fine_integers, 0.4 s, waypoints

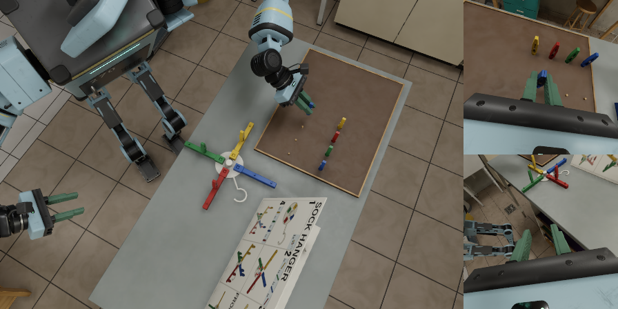R 457 -314 171, 11 81 -58, 99 -13 0, 37. L 603 407 88, 71 31 -63, 41 -91 1, 14. Base. Camera 919 -109 1058, -33 21 -92, 61 79 -4
45748,-31384,17138,-17751,-15525,-9184,3714,60344,40711,8776,-26284,-5793,-12606,1431,0,0,0

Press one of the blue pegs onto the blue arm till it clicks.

45784,-31428,17105,-17750,-15519,-9183,3714,64686,25432,11924,-26273,-5794,-12580,28,5,-4,0
